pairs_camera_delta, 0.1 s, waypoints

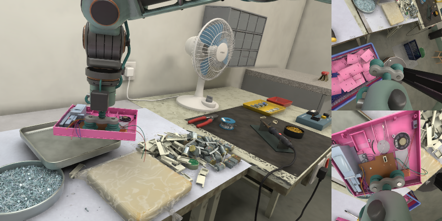R -141 41 501, -13 93 34, 99 9 13, 0. L -73 49 -17, 9 61 79, 99 -14 0, 40. Camera 338, 13 -93 -34

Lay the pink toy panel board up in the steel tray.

R: position x=-24 y=-10 z=+21 rotation rx=+3.0 ry=-18.3 rz=-7.0 | L: position x=+0 y=+0 z=+0
